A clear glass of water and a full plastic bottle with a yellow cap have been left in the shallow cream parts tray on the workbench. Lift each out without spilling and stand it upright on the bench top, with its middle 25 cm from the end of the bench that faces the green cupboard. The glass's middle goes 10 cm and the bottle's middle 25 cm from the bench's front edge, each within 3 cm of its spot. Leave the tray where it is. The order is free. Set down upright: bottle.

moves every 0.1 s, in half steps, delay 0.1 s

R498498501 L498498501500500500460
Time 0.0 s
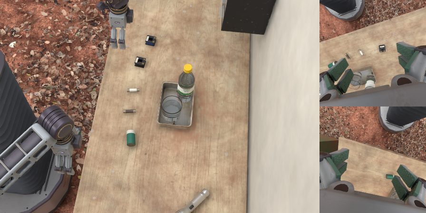C561 R430826385499600501512500599112e354784321 L467823504500600500513500599112e395781575

L510496493499500498460
L528494484500500496460
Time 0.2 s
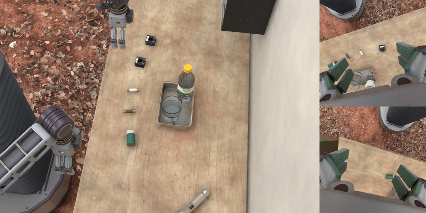C561 R430826385499600501512500599112e354784321 L468823503500600500513500599101e396781574

L553494471498502486465
R497496499 L574494459497504473500
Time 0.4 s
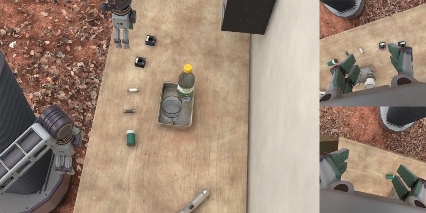C561 R430826385499600501512500599112e354784321 L473823501504600499513500599066e398781571

L583492455495506463500
L583490455494506461500
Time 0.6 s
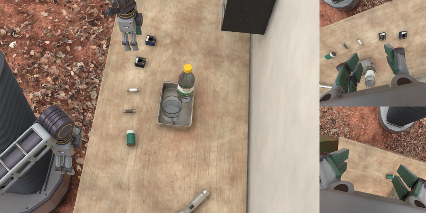C561 R430826385499600501512499599112e354784321 L483823495517599498515500599066e400781567

L585490454493506459500
L585490454493506459500
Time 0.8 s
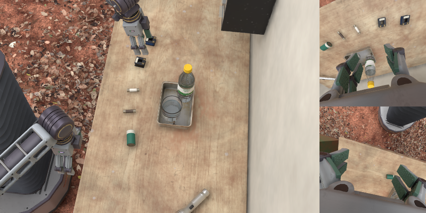C561 R430826385499600501512499599112e354784321 L492822491530595495517500599066e402781564

L585492454493508459500
R498498501 L588492456491508458500
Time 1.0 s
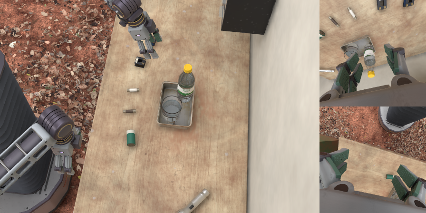C561 R430826385499600501512500599112e354784321 L501821486543590492520500598066e404782561

L585490454491506460500
L583488455492506462500
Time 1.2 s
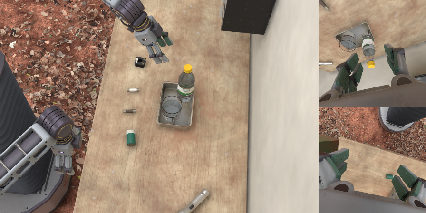C561 R430826385499600501512500599112e354784321 L511821481554583488522500598066e405783557

L568490462493504473500
L550494474495502485500
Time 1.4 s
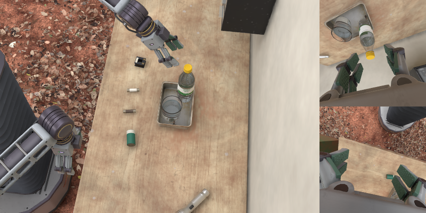C561 R430826385499600501512500599112e354784321 L519820476562577485524500597066e407784553

L530494483
L510494493
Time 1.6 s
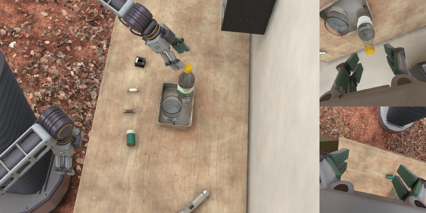C561 R430826385499600501512499599112e354784321 L523820474564575484524500597066e408785549

L498494501498500496500
hold
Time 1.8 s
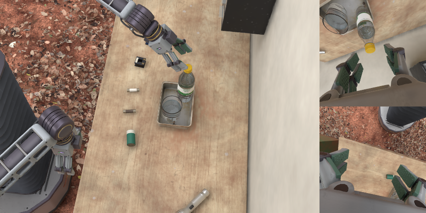C561 R430826385499600501512499599112e354784321 L523820474565575484524500597066e408785549

L497498503
hold
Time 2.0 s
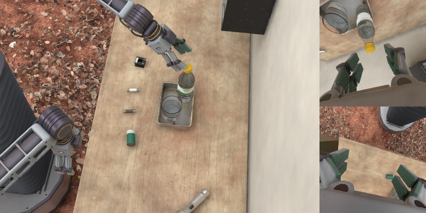C561 R430826385499600501512499599112e354784321 L523820474565574484524500597066e408785550

L500508500
L500524496
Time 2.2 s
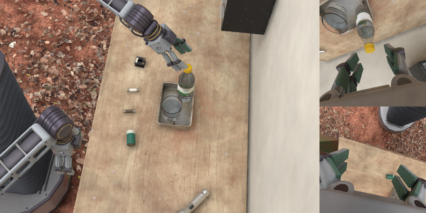C561 R430826385499600501512499599112e354784321 L523820474565574484524500597066e408785549

L507538495
L513544494
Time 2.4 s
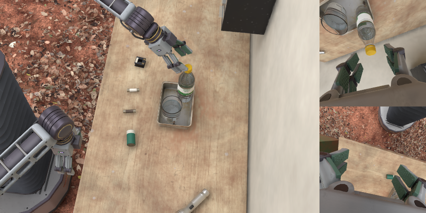C561 R430826385499600501512499599112e354784321 L523824473565574484524500597066e408786549

L515538495
L514528496500500500460
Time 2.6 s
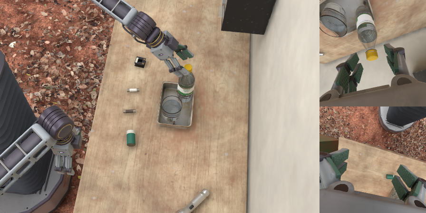C561 R430826385499600501512499599112e354784321 L525829472565574484524500597066e409788547

L508516499500500500460
L503506501500500500460
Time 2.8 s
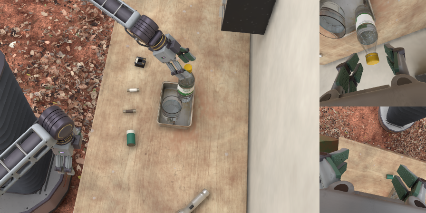C561 R430826385499600501512499599112e354784321 L527832472565575484524500597063e409789545

L501498502499500498468
L498496501
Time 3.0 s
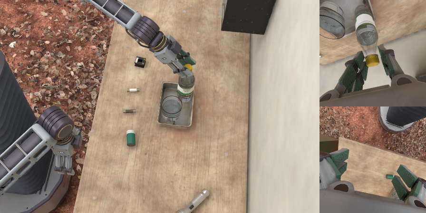C561 R430826385499600501512499599112e354784321 L528832472565574484524500597030e410790544

hold
L496496502500500500500
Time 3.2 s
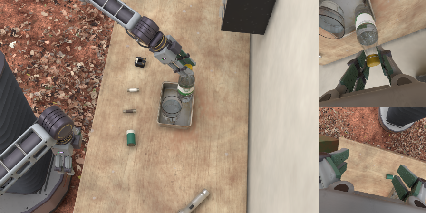C561 R430826385499600501512499599112e354784321 L528832472565574484524500597030e410790544

L496496502500500500494
L496488502
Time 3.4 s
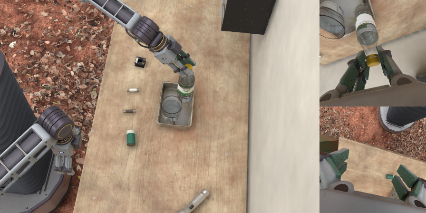C561 R430826385499600501512499599112e354784321 L528832472565574484524500597030e410790544

L497472503
L498446501
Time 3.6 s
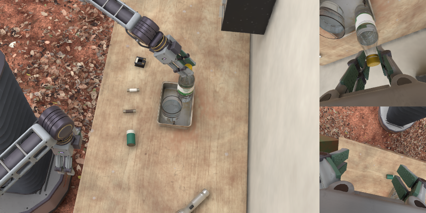C561 R430826385499600501512499599112e354784321 L528831472565575484524500597030e410789544

L496422502
L494404501
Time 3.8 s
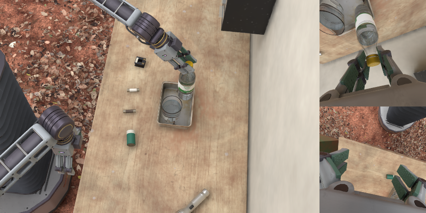C561 R430826385499600501512499599112e354784321 L528824472565575484524500597030e410786544

L494396501
L496410500
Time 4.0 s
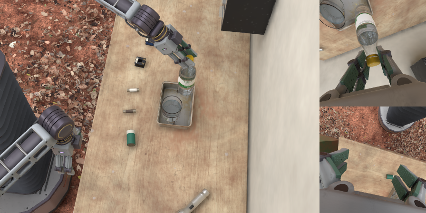C561 R430826385499600501512499599112e354784321 L528816472565574484524500597030e410784544

L496434502
L497460503
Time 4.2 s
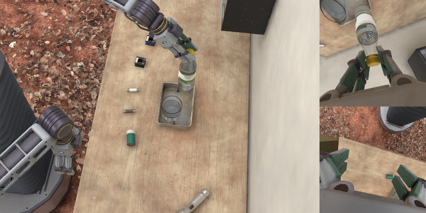C561 R430826385499600501512499599112e354784321 L528807471565575484524500597030e410780542

hold
L496494502
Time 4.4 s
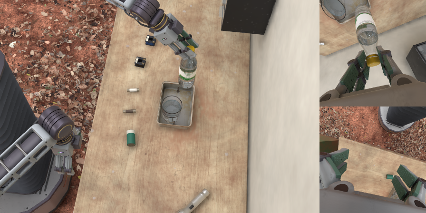C561 R430826385499600501512499599112e354784321 L528804472565575484524500597030e410778542

hold
hold
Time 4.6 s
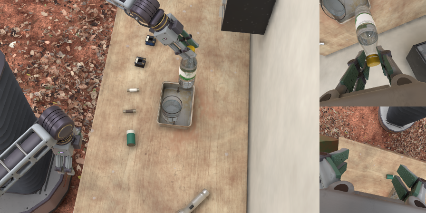C561 R430826385499600501512499599112e354784321 L528804472565574484524500597030e410778542

hold
L494492502
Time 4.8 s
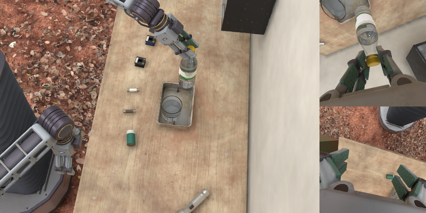C561 R430826385499600501512499599112e354784321 L528804472565574484524500597030e410778542

L493492503
L493492503
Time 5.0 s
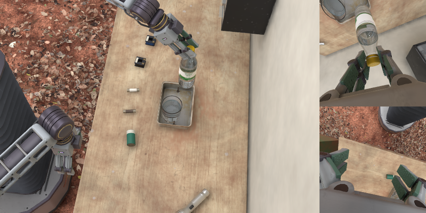C561 R430826385499600501512499599112e354784321 L528804472565574484524500597030e410778542

L493492503
hold
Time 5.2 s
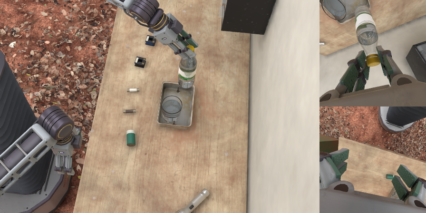C561 R430826385499600501512499599112e354784321 L527804472565574484524500597030e410778542

hold
R494496485 L489496485
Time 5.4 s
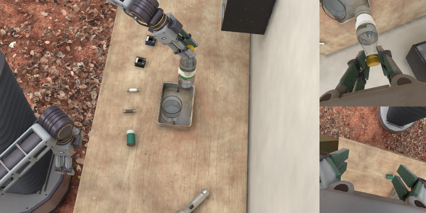C561 R430826385499600501512499599112e354784321 L527804472565574484524500597030e410778542

R489496465 L482496464499502498500
R484498448 L469494433499506498500
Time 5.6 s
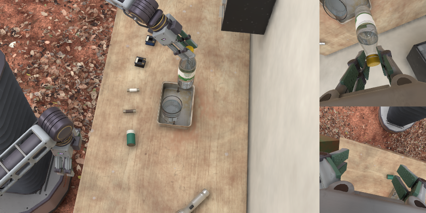C561 R430826381499600501512500599112e351784319 L526804468565574483525500597030e410778541

R482498438 L460492413500510500500
R482496434 L454492398500514500500
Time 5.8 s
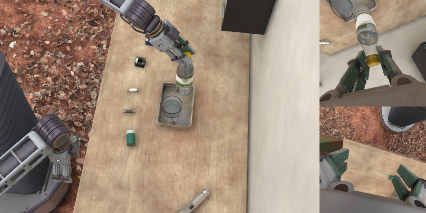C561 R428826375499600501512499599112e347785317 L522804459564574481528500596030e410777538

R482496434 L455494397500516500500
R481498436 L455496397500518500500
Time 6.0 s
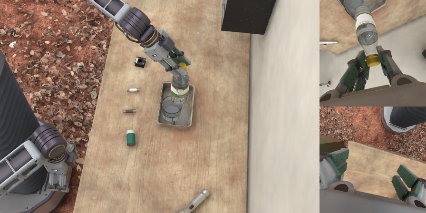C561 R426826367500600501512499599112e342785315 L517804448563574478534500594030e411777533

R483498440 L454498400499518498500
R486496452 L454500400497516499500
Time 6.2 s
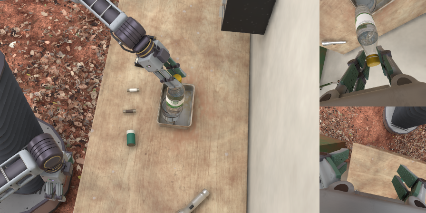C561 R425826360500600501512499599112e337785313 L513804436562574474540500592030e411777528

R489494465 L454502400498516501500
R493496483 L454506400500518500500
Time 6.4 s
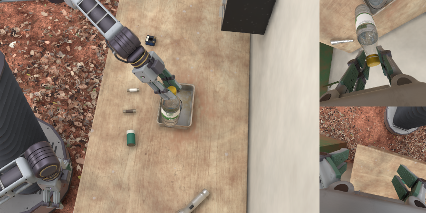C561 R424826356499600501512499599112e335786312 L508805425559574470545500589030e411777522

L455512402499518498500
L456520404499518498500
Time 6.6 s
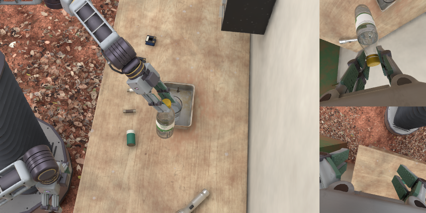C561 R424826355499600501512499599112e334786312 L504807414557574466551500586030e411778516

L457526405499516498500
L457538410500516500500
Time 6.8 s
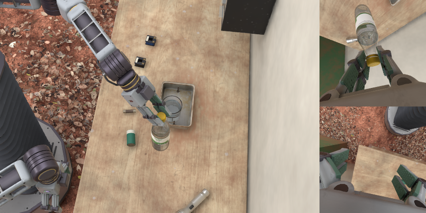C561 R424826355499600501512499599112e334786312 L501809406556574463555500583030e411778513

L461550419500514500500
L468566437499510498500
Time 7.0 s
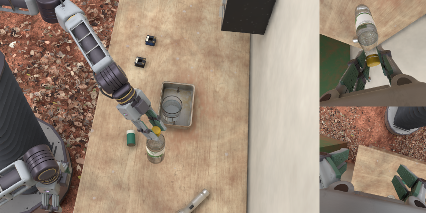C561 R424826355499600501512499599112e334786312 L495816394553575460561500579030e409782503

L479574457499506498500
L488564481
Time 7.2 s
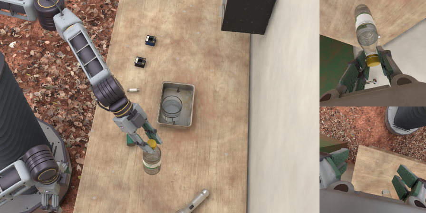C561 R424826355499600501512499599112e334786312 L493825388552574458563500578030e409786499

L492546497
L496530506
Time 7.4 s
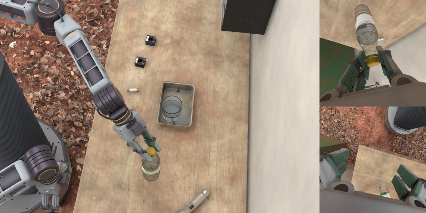C561 R424826355499600501512499599112e334786312 L493829387552574458563500578030e408787498

L496518506
L495506504
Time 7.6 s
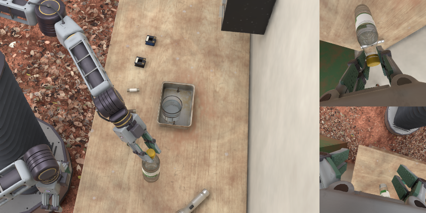C561 R424826356499600501512500599112e334786312 L493833388552574458563500578030e408789498

hold
hold
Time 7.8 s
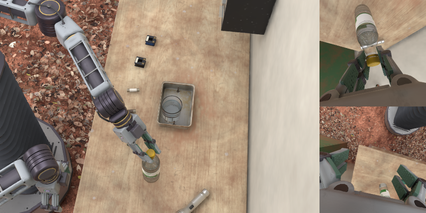C561 R424826356499600501512500599112e334786312 L493833388552574458563500578030e408789498

hold
hold
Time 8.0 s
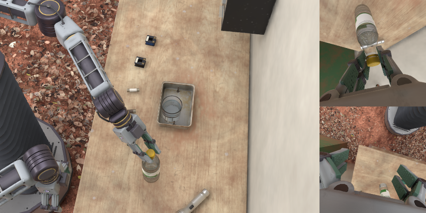C561 R424826355499600501512499599112e334786312 L493833387553574458563499578030e408789498

hold
R497494503
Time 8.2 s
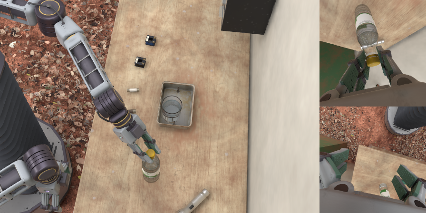C561 R424826356499600501512499599112e334786312 L493833388552574458563500578030e408789498

R495492504
hold
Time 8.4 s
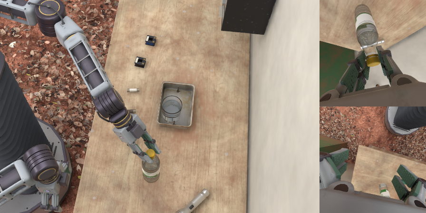C561 R423826356499600501512499599112e334786312 L493833388552574458563500578030e408789498

hold
hold
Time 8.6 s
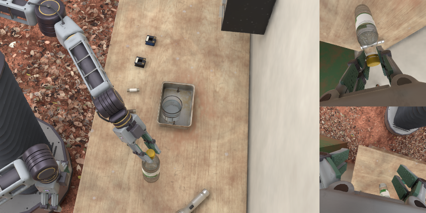C561 R423826356499600501512499599112e334785312 L493833388553574458563500578030e408789498

L497500503500500500514
hold
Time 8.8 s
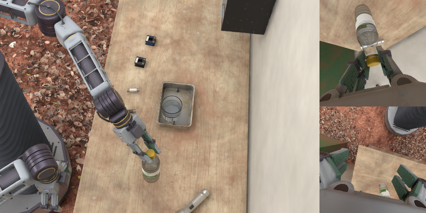C561 R423826356499600501512499599112e334785312 L493833388553574458563499578030e408789498

hold
hold
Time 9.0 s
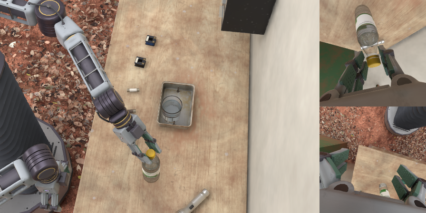C561 R423826356499600501512499599112e334786312 L493834387552574458563499578044e408790498

L493490505498500501522
L486474513
